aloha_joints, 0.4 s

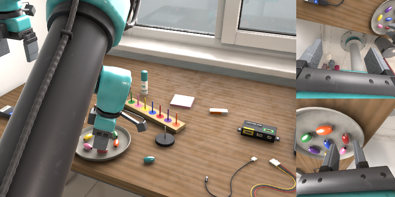R joints -21 61 94 -7 32 -82, 615 33 48, -9 24 -97, -94 -34 0, 32. L joints -6 30 102 -25 53 22, 618 279 277, 0 0 -100, 0 -100 0, 94. Camera 28 -360 584, 80 34 -50, 39 -92 -1
[-0.099, 0.528, 1.773, -0.440, 0.925, 0.381, 1.00, -0.374, 1.062, 1.642, -0.118, 0.564, -1.429, 0.34]

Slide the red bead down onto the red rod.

[-0.099, 0.528, 1.773, -0.440, 0.925, 0.381, 1.00, -0.376, 1.099, 1.650, -0.127, 0.517, -1.408, 0.34]
